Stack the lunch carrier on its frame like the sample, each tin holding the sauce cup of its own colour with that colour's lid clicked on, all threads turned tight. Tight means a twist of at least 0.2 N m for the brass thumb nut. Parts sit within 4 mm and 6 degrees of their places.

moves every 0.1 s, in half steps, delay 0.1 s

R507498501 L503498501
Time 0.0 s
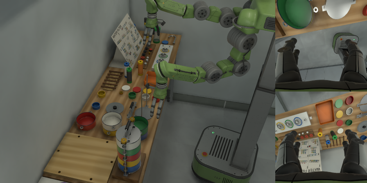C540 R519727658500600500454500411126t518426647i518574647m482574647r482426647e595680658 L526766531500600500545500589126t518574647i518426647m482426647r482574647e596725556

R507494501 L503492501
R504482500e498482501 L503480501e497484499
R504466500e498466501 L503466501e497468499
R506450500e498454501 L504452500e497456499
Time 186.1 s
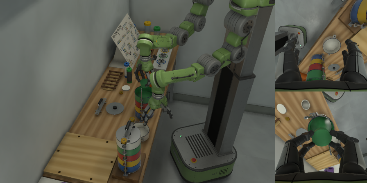C540 R505749565500600501571500429041t519473646i518531646m482531646r482473646e557705619 L520762507500600500406500466126t518574647i518426647m482426647r482574647e587706545

R503530501t500506499i499491499m499491499r499510498
Ri499491499m499491499r499510498
Ri499491498m499491498r499510497
Ri499490498m499490498r499510497
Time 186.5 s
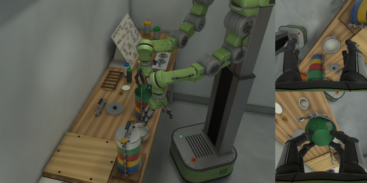C540 R505753564500600500571500429041t519474646i518531646m482531647r482473646e558707619 L520762507500600500406500466126t518574647i518426647m482426647r482574647e587706545

Ri499490498m499490498r499510497
Ri499490498m499490498r499510497
R502498504i499490498m499491498r499510497
R502498504i499490498m499491498r499510498
Ri499490498m499490498r499510498
Ri499490498m499490498r499510498
Ri499490498m499491498r499510497
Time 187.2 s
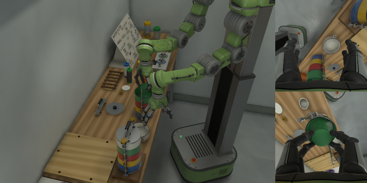C540 R505753564500600500571500429041t519473647i518531646m482531646r482473646e558707619 L520762507500600500406500466126t518574647i518426647m482426647r482574647e587705545

Ri499490498m499491498r499510497
R500510504t500505499i499492499m499492499r499508498e495512498 Le497510499
R497530503i499493499m499493499r499507499
R497544503499500498500t500504499i499494499m499494499r499506499
R496542502i499494499m499494499r499506499
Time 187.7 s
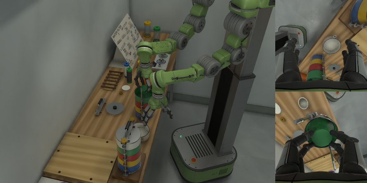C540 R505758564500600500571500429042t519473647i518531646m482531647r482473646e557711619 L520762507500600500406500466126t518574647i518426647m482426647r482574647e587707545

R500540504i499494499m499495499r499506499
R502528504t499503499i499495499m499495499r499505499
R503516503i499495499m499495499r499505499
Ri499495499m499495499r499505499
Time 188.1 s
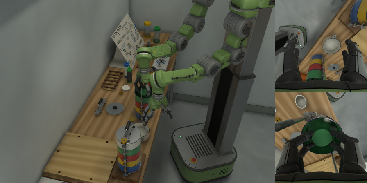C540 R504765565501600500571500429042t519473647i518531646m482531647r482473646e557713620 L520762507500600500406500466126t518574647i518426647m482426647r482574647e587707545

Ri499495499m499495499r499505499
Ri499495499m499495499r499505499
Ri499495499m499495499r499505499
Rt500502500i499498500m499498500r499502500
Rt500499500i500499500m500499500r500501500
R502496504i500501500m500501500r500499500
R502494504t500498500i500502500m500502500r500498500
Rt500498500i500503500m500503500r500498500
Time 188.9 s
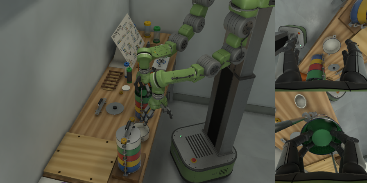C540 R505765565500600500571500429045t519472647i518532647m482532647r482471647e558713620 L520762507500600500406500466126t518574647i518426647m482426647r482574647e587707545

R501496502t500497500i500503500m500503500r500497500
Rt500495500i500503500m500503500r500495500
Ri500501500m500501500
Ri500499500m500499500
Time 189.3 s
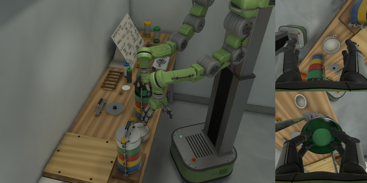C540 R504765565501600500571500429052t519467647i518535647m482535647r482468647e557713620 L520762507500600500406500466126t518574647i518426647m482426647r482574647e587707545

Ri500499500m500499500
hold
R502482504r500498500 L492508508500496500500
R502452504 L476528516500486500500
R502424504r500499500 L457552527498474501500
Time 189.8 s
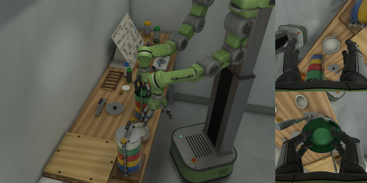C540 R505760565500600500571500429053t519466647i518535647m482535647r482465647e557712620 L518765508500600500408500461126t518574647i518426647m482426647r482574647e585708545

R501408502 L441576535498464501500
R500400504 L431586542499458503500
R498398512 L429588542499458503500
R488416540 L438576539499464503500
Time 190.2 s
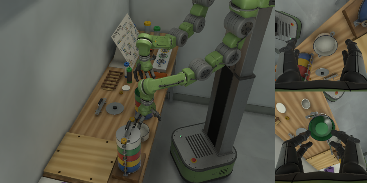C540 R504740565500600499571500429053t519466647i518535647m482535647r482465647e556701619 L503784516501600500423501437126t518574647i518426647m482426647r482574647e574712546

R472452583 L456554529499472503500
R464494612 L475528519499484503500
R467526620 L491510510499494503500
R474550615
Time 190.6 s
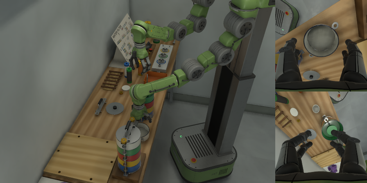C540 R497736586500600499571499429053t519466647i518535647m482535647r482465647e556700630 L496792520501600499432500427126t518574647i518426647m482426647r482574647e568712546

R482566607
R487580599
R492590590
R497596581 L503498501
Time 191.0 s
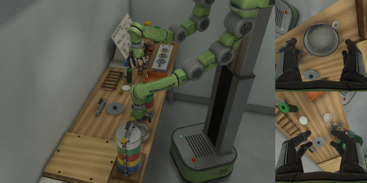C540 R493753608501600499571499429053t519466647i518535647m482535647r482465647e559713642 L497792520500600499432500427126t518574647i518426647m482426647r482574647e568712546

R502600577
R503590566
R503568549
R501540530
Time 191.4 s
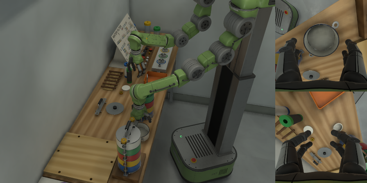C540 R493772621501600500571499429053t519466647i518535647m482535647r482465647e564723649 L497792520500600499432499427126t518574647i518426647m482426647r482574647e568712546

R501514513
Re507458501
Re505456502
Re505456502
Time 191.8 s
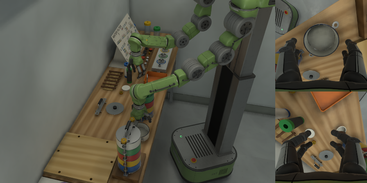C540 R493774623500600500571500429053t519466647i518535647m482535647r482465647e565724649 L497792520500600499432500427126t518574647i518426647m482426647r482574647e568712546

Re505456502
R503500501
R504500498
Re505456502
Re505456502
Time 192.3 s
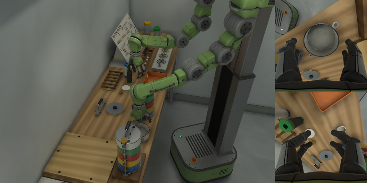C540 R493775623500600500571500429053t519466647i518535647m482535647r482465647e565724649 L497792520500600499432500427126t518574647i518426647m482426647r482574647e568712546

Re505456502
Re505456502
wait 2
L504520498t500497500i500503500m500503500r500497500
L506540498502500499500t500495500i500505500m500505500r500495500
L506540500
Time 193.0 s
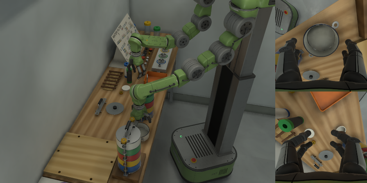C540 R494774623500600500571500429053t519466647i518535647m482535647r482465647e565724649 L497795520500600500432500427126t518572647i518428647m482428647r482572647e567713545

L503526501t500497499i500503499m500504499r500496499
L503512501t500497499i500503499m500504499r500496499
L503504501t500497500i500504500m500504500r500496500
Lt500497500i500504500m500505500r500495500
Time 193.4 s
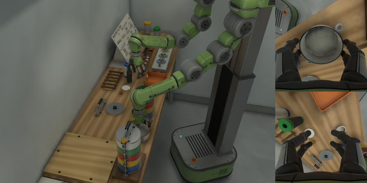C540 R493775623500600500571500429053t519466647i518535647m482535647r482465647e565724649 L497800519501600500432501427118t518567646i518433647m482434646r482565646e566713545

Lt500497500i500505500m500506500r500494500
Lt500497500m500505500r500495500
Lt500497500i500504500m500501500r500501500
Lt500497500i500499500
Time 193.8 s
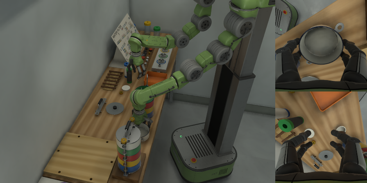C540 R493775623500600500571500429053t519466647i518535647m482535647r482465647e565724649 L497800519500600500432500427109t518562646i518437647m482438646r482563646e566713545

hold
Lt500498501i500506501m500508501r500492501
Lt500494502i500513502m500514502r500486502
Lt500491502i500517502m500518502r500482502
Li500515502r500483502
L503494501t500491501
L503478501
L503458501501502502500
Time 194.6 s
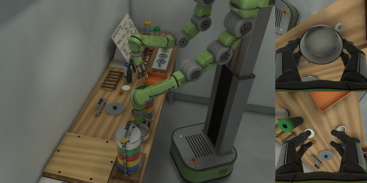C540 R493775623500600500571500429053t519466647i518535647m482535647r482465647e565724649 L497798519500600500432500427106t519561647i518440647m482440647r482561647e566713545

L503428503501506502500
L503402501500510500500
L503384501499512498500
L503376501499514498500
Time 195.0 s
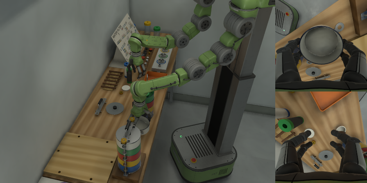C540 R494774623500600500571500429053t519466647i518535647m482535647r482465647e565724649 L497779519500600500427500431106t519561647i518440647m482440647r482561647e570710546

L501372502500514500500
L501372502502516499500
L503374501501516497500
Re497502499 L502372504499514498500e486422497
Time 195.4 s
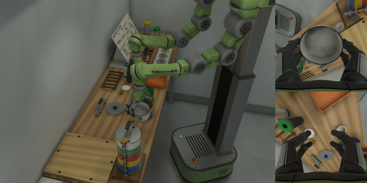C540 R493775623501600500571500429053t519466647i518535647m482535647r482465647e565724649 L497752519499600500420500440106t519561647i518440647m482440647r482561647e570700546

L503372512499516498500
L505378524501516497500
L509414553501516497500
L510452582500516500500
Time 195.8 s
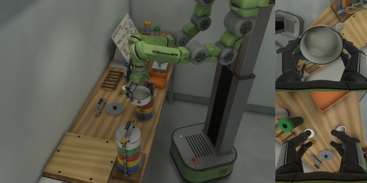C540 R493774622500600500571500429053t519466647i518535647m482535647r482465647e565724649 L498729525500600500414500450106t519561647i518440647m482440647r482561647e569685548

L514488607500514500500
L515508619499514498500
L516520623501516497500
L516522617502514499500
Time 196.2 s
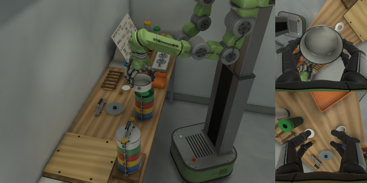C540 R493774623500600500571500429053t519466647i518535647m482535647r482465647e565724649 L501729549500600500408500460106t519561647i518440647m482440647r482561647e574688559

L512516592502510499500
L509512563502508499500
L507506532
hold
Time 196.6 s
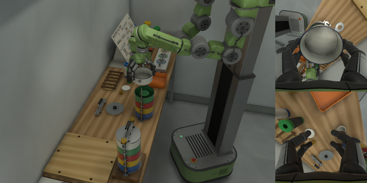C540 R493775623500600500571500429053t519466647i518535647m482535647r482465647e565724649 L502732564500600500406500465106t519561647i518440647m482440647r482561647e577691565

hold
hold
R503498501 L503498501
hold
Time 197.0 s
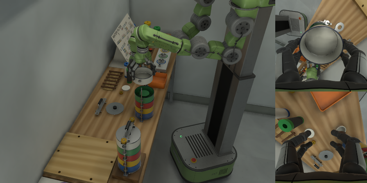C540 R493774623500600500571500429053t519466647i518535647m482535647r482465647e565724649 L502732564500600501406501465106t519561647i518440647m482440647r482561647e577691565

L507508501
L516528502498502501500
L520544501
L514546498
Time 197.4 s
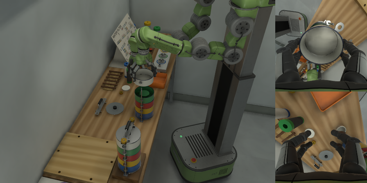C540 R493775623500600500571500429053t519466647i518535647m482535647r482465647e565724649 L504738565500600500406500466106t519561647i518440647m482440647r482561647e579695565

L508540499
L504532500
L503526501
L500520500
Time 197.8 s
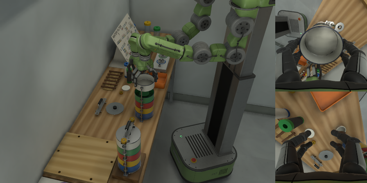C540 R493774623500600500571500429053t519466647i518535647m482535647r482465647e565724649 L505746564500600500406500466106t519561647i518440647m482440647r482561647e581700565

L503516501
hold
hold
hold
